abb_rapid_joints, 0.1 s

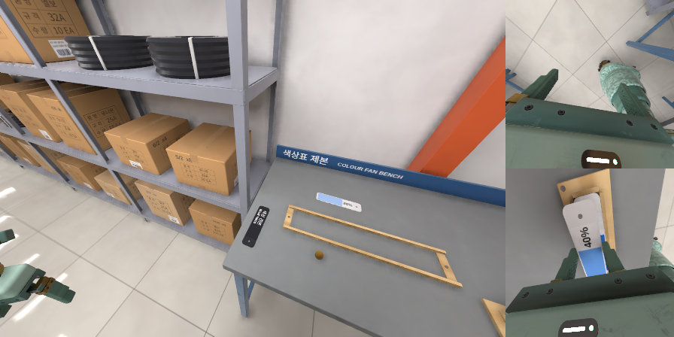R joints 73 117 -114 72 135 -62 -97, 51 -747 70, 0 0 -100, -84 54 0, 45. L joints 27 91 -37 124 109 -92 62, 327 418 127, 0 0 -100, 0 -100 0, 110. Torso joints 367. Base. Head -11 39. Camera 139 -17 575, 76 -15 -63, -20 -98 0
T_ROB_R: MoveAbsJ [73.2,116.6,-114.2,71.5,135.0,-62.3,-97.3], vmax, fine, tool0;
T_ROB_R: g_MoveTo 45.1;
T_ROB_L: MoveAbsJ [26.9,90.9,-36.5,124.4,109.3,-92.0,62.3], vmax, fine, tool0;
T_ROB_L: g_MoveTo 110.0;
Set_torso [367.2];
Set_base [0.0,0.0,0.0];
Set_head [-11.5,39.0];

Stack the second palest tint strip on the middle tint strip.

T_ROB_R: MoveAbsJ [75.1,116.8,-117.8,70.7,135.4,-60.5,-99.8], vmax, fine, tool0;
T_ROB_R: g_MoveTo 37.1;
Set_base [0.1,0.0,0.0];
